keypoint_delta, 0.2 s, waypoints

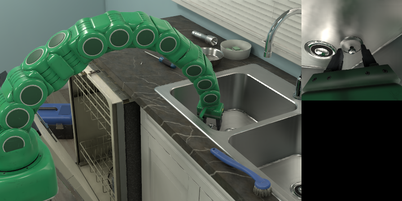R 240 947 1508, 15 93 35, -92 0 40, 51. Camera 974, 0 48 87, 100 0 0

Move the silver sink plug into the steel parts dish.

R500500500463500516537501484
